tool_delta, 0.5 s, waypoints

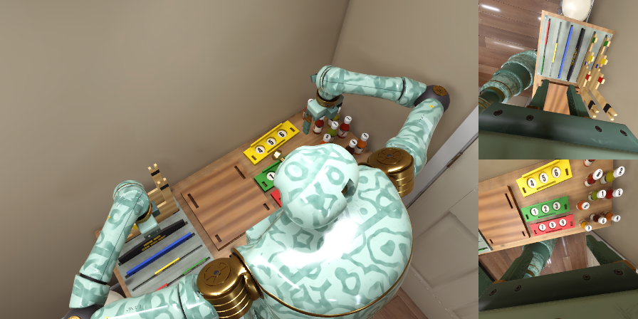R 258 1046 736, -1 100 -1, 83 1 56, 104. L -269 1048 371, 0 100 1, -56 -1 83, 36. Base. Camera 2168, -1 87 49, 100 1 0

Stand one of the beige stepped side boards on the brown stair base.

R500500591500500500500 L501500593 B500500500
